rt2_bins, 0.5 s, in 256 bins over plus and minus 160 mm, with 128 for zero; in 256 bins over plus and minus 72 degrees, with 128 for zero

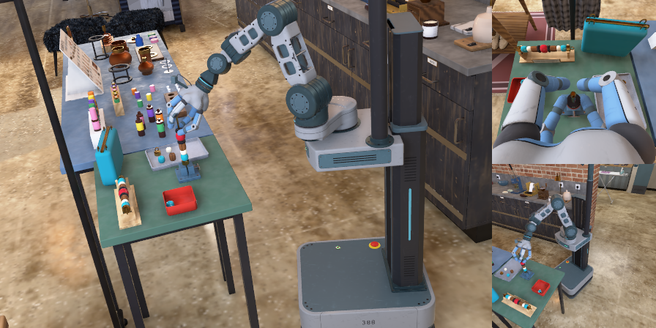R 616 49 199, 68 20 -71, -28 -82 -50, 34, tips 0 -23 155, 20 0 154, 0 30 158, -31 0 157. Base. Camera 173 1872 1013, 10 -87 -47, -99 -5 -12

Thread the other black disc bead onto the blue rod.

0 94 117 132 128 128 130 146 128 117 129 139 128 130 128 141 130 115 128 130 128 128 128
